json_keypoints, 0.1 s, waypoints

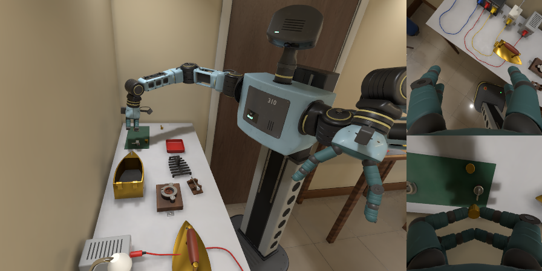R 481 -469 80, 12 -2 -99, 23 97 0, 11, tips 19 -14 108, 19 13 108, -19 5 104, -19 -5 104. L 316 375 318, 43 8 -90, 27 -96 3, 112, tips 19 66 131, 19 -66 131, -19 -66 131, -19 66 131. Base. Camera 720 496 583, -51 -73 -46, -84 53 10
{"right": {"points": [466.5, -466.1, 199.5, 477.0, -484.1, 80.3, 484.0, -454.0, 80.4], "thumb": [18.6, -13.8, 108.1], "index": [18.6, 13.3, 108.5], "middle": [-18.6, 5.3, 104.5], "ring": [-18.6, -4.9, 104.4]}, "left": {"points": [264.5, 364.8, 426.1, 333.0, 311.5, 320.3, 298.1, 438.4, 315.7], "thumb": [18.6, 66.1, 131.0], "index": [18.6, -66.1, 131.0], "middle": [-18.6, -66.1, 131.0], "ring": [-18.6, 66.1, 131.0]}, "base": [0.0, 0.0, 0.000]}

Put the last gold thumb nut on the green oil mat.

{"right": {"points": [465.4, -503.8, 176.4, 475.4, -519.1, 57.3, 483.8, -501.0, 57.4], "thumb": [18.6, -1.8, 99.0], "index": [18.6, -3.7, 94.5], "middle": [-18.6, -2.7, 97.5], "ring": [-18.6, 3.1, 97.4]}, "left": {"points": [264.9, 365.4, 425.9, 333.3, 312.0, 320.0, 298.4, 438.9, 315.4]}, "base": [-0.1, -0.3, 0.000]}
